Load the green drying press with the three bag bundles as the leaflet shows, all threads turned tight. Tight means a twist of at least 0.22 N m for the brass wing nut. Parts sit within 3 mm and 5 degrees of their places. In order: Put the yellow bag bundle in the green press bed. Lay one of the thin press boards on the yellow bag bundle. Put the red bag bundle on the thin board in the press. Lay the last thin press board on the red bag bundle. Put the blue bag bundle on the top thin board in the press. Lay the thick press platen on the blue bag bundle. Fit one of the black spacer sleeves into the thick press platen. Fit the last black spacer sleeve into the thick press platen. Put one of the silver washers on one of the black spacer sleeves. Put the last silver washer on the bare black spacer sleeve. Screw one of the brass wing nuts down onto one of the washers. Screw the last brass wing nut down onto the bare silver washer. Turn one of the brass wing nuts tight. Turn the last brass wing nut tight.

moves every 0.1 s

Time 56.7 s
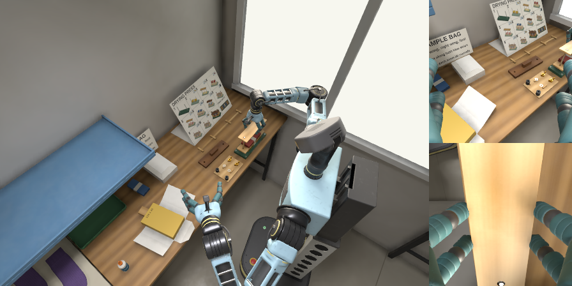C552 R547770497500600501420500560054t519466631i519536631m481536631r481465631e623721505 L484705362477532592597501524112t519566631i519434631m481434631r481566631e522753282

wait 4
R501499499
hold
R500499499
hold
hold
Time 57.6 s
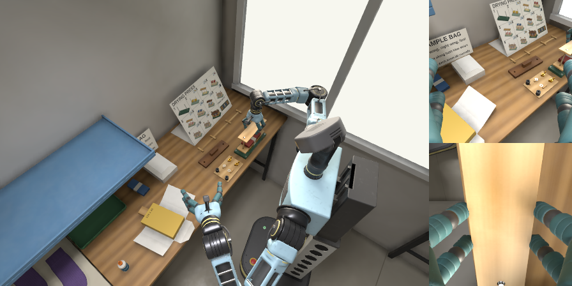C552 R547770497500600501420500560054t519466631i519536631m481536631r481465631e623721505 L484705362477532592597501524112t519566631i519434631m481434631r481566631e522753282

hold
R501506499500499500500
R501514499
R502527499
R502535499
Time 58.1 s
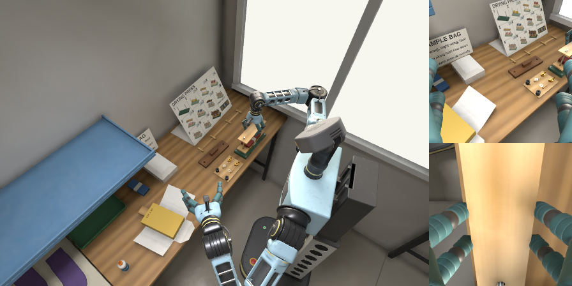C552 R547774497500600501420500560054t519466631i519536631m481536631r481465631e623721505 L485705362477532592597501524112t519566631i519434631m481434631r481566631e522753282

R502540499
R502535499t500506499i500480495m500480495r500513497
R503524498t500512497i500481494m500481494r500515495
R502516499t500511498i500487496r500512497
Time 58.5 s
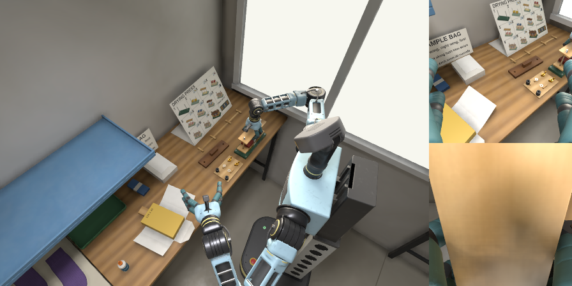C552 R547786497501600500420500559014t519482628i519512626m481512626r481488626e623723505 L484705362477533592597501524112t519566631i519434631m481434631r481566631e522753282

Rt500501501i500500501m500500501r500501501
Rt500481504i500521506m500522506r500478506
Rt500470504i500535506m500534506r500466505
Rt500470503i500533504m500532504r500468504
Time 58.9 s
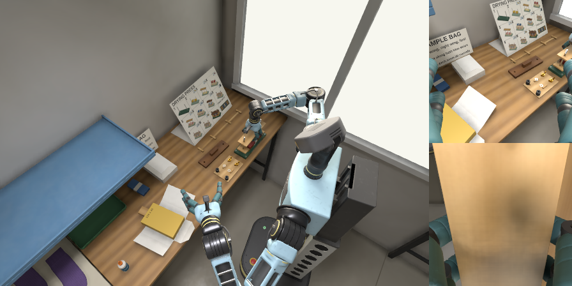C552 R547788497500600500420500560032t519475630i519522630m481523630r481478630e623723505 L484706362477532592597501524112t519566631i519434631m481434631r481566631e522753282

Rt500476501i500523501r500475501
R501501500t500490500i500511500m500510500r500483500
Rt500499500i500503500r500492500
Rt500501500i500498500m500499500r500500499
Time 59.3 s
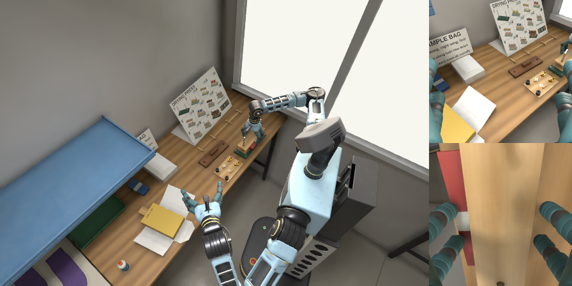C552 R547788497500600500420500559074t519453631i519544631m481543631r481453631e623723505 L484706362477532592597501524112t519566631i519434631m481434631r481566631e522753282

R501500499t500506500i500490500m500491500r500512500
Rt500511500i500482499m500483499r500521499
Rt500515500i500479498m500479498r500524498
Rt500509500i500486498m500485498r500515499
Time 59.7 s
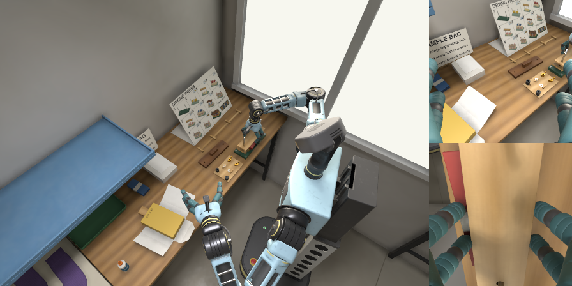C552 R547788497501600500420500559057t519462631i519536631m481535631r481464631e623723505 L484706362477532592597501524112t519566631i519434631m481434631r481566631e522753282

Rt500502500i500492499m500491499r500508499
Rt500494500i500503500m500502500r500497500
R501499499t500493500i500504500m500503500
R501497499t500494500r500497500
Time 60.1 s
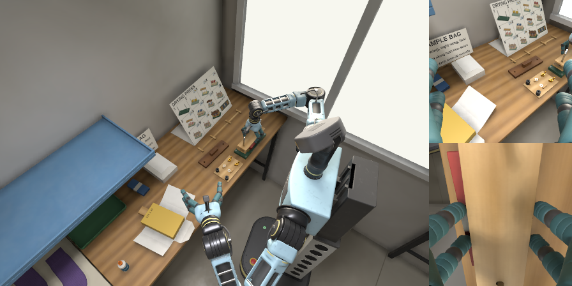C552 R547788497501600500420500560062t519460631i519538631m481537631r481462631e623723505 L484706362477532592597501524112t519566631i519434631m481434631r481566631e522753282

R501495499t500499500i500501500m500500499r500499500
Rt500505500i500498500m500498500r500501500
R501497500t500503500i500499500m500501500r500499500
Rt500499500i500502500m500503500r500497500
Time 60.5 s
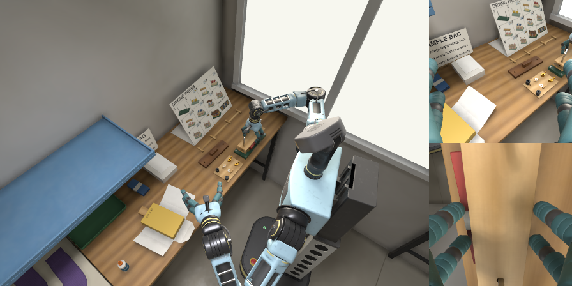C552 R547787497500600500420500559061t519460631i519538631m481537631r481461631e623723505 L484705362477532592597501524112t519566631i519434631m481434631r481566631e522753282

Rt500491500i500510500m500511500r500491500
Rt500492500r500491500
hold
hold
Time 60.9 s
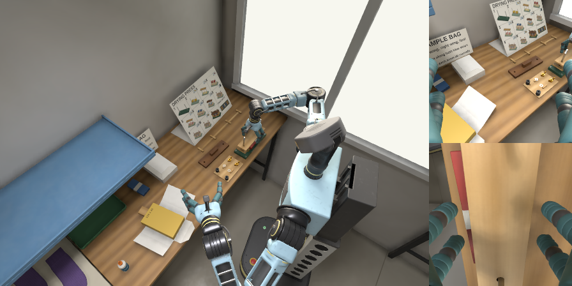C552 R547787497500600500420500559078t519453631i519546631m481547631r481453631e623723505 L484705362477532592597501524112t519566631i519434631m481434631r481566631e522753282

hold
hold
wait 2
R503495497505500508500
R506492494511501516500
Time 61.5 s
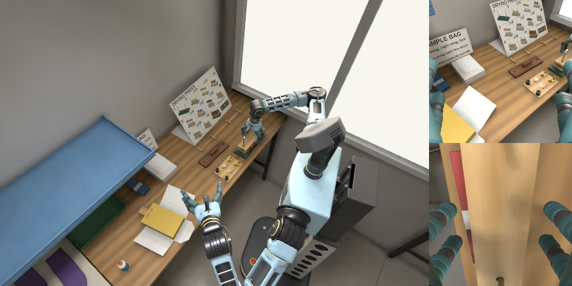C552 R547786497496600503420495559079t519452631i519548631m481548631r481452631e624723505 L484706363477533592597501524112t519566631i519434631m481434631r481566631e522753282

R509491492514501520500
R509494492513501519500e537496485 Le500500500
R508499493511500516500
R505504495509500513500
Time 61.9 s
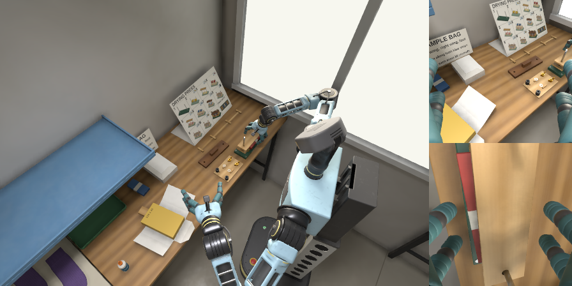C552 R550785495475595519424469557079t519452631i519548631m481548631r481452631e636721500 L485705362477532592597501524112t519566631i519434631m481434631r481566631e522753282

R503508497506500508500
R501509499
R499507501
R496503503
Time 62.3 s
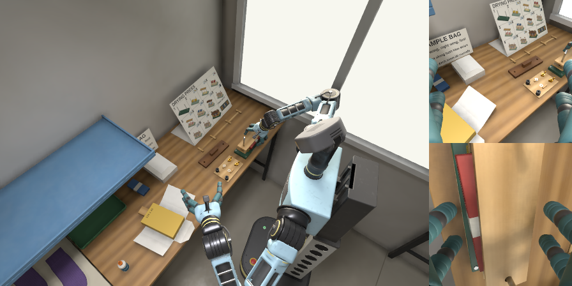C552 R549787495470593523426463556079t519452631i519548631m481548631r481452631e639721499 L484706362477532592597501524112t519566631i519434631m481434631r481566631e522753282

R494501505
R494500505
R494500505
R495499504
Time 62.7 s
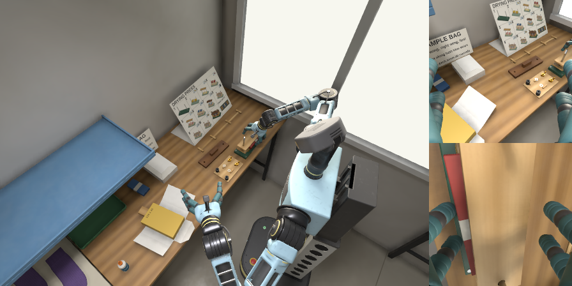C552 R547788496470593522426463556080t519452631i519548631m481548631r481452631e637721500 L484705362477532592597501524112t519566631i519434631m481434631r481566631e522753282

R496499503
R497499503
R498500502
R498500501
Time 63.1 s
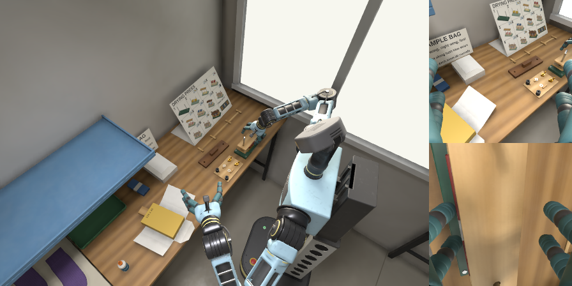C552 R546787497470593522426463556080t519452631i519548631m481548631r481452631e636721501 L484705362477532592597501524112t519566631i519434631m481434631r481566631e522753282

hold
hold
Rt500501500
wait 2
R501499501500500501500
R500499503
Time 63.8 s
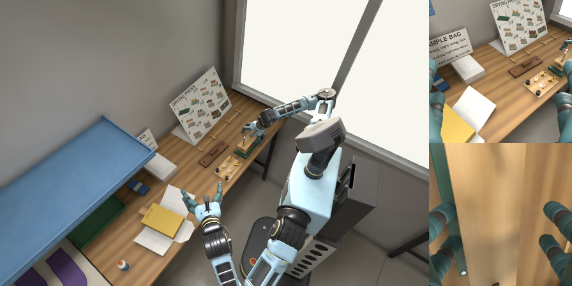C552 R545788497470593522426463556080t519452631i519548631m481548631r481452631e635722501 L484705362477532592597501524112t519566631i519434631m481434631r481566631e522753282

hold
hold
hold
hold
R503499498
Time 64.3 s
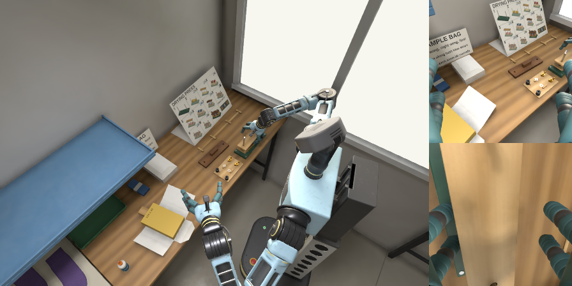C552 R545787498470593522426462556080t519452631i519548631m481548631r481452631e636721501 L484705362477532592597501524112t519566631i519434631m481434631r481566631e522753282

R506499495
R509496493
R510494492
R508490494499500499500
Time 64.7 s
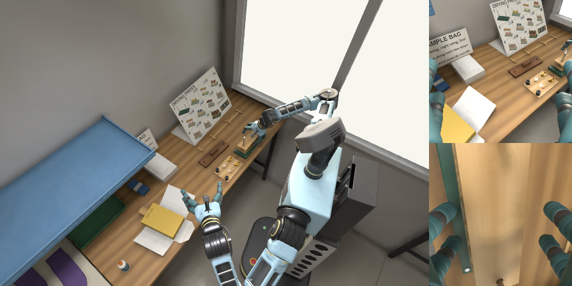C552 R547786496470593523426462556079t519452631i519548631m481548631r481452631e638721500 L484705362477532592597501524112t519566631i519434631m481434631r481566631e522753282

R505486497499500498500t500505500i500496500m500495500r500506500
R501476499497500494500
R499466499495500491500t500505500i500496500m500495500
R498457498493500489500t500503500i500496500m500496500r500504500
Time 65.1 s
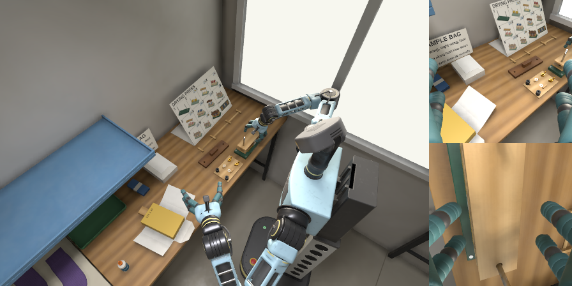C552 R548779496475595520424468557071t519457631i519545631m481544631r481456631e637721500 L484705362477532592597501524112t519566631i519434631m481434631r481566631e522753282

R498452496494500490500t500504500i500494500m500494500r500506500
R499451494496500493500t500501500i500497500m500498500r500502500
R499455494t500505500i500493500m500492500r500508500
R500465495t500499500i500501500m500501500r500499500
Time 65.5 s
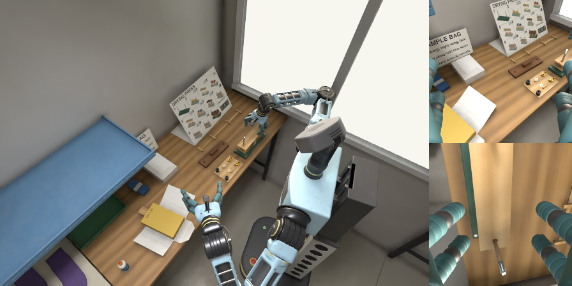C552 R548764494483598514422478559064t519460631i519540631m481540631r481461631e631720503 L484706362477532592597501524112t519566631i519434631m481434631r481566631e522753282

R500476497t500499500i500501500
R500487498
hold
hold
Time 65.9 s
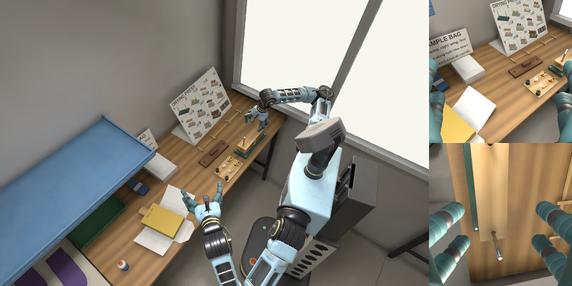C552 R548758493484598514422479559065t519459631i519541631m481541631r481460631e629720503 L484706362477532592597501524112t519566631i519434631m481434631r481566631e522753282

hold
hold
B502504500
B506512500
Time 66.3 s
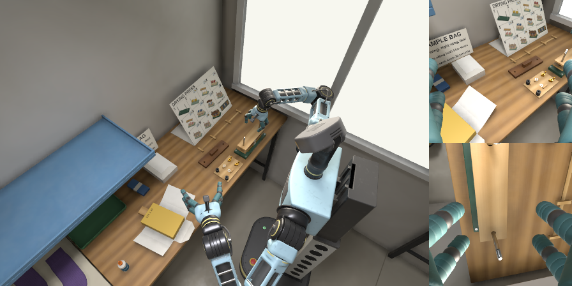C552 R547758493484598514422479559065t519459631i519541631m481541631r481459631e629720503 L484705362477533592597502524112t519566631i519434631m481434631r481566631e521753282

B511521500
B515529500
B519537500
B522544500
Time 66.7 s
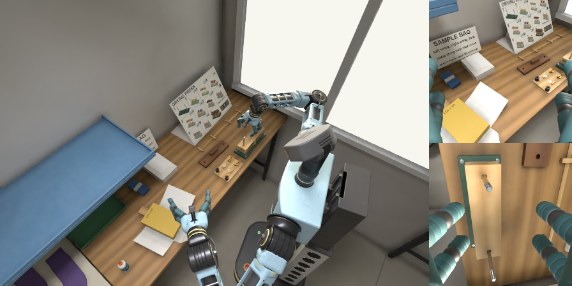C552 R535758483484598514422479559065t519459631i519541631m481541631r481459631e619720495 L472705352477533592597501524112t519566631i519434631m481434631r481566631e511754274

B525550500
B528554500
B530558500
B531561500
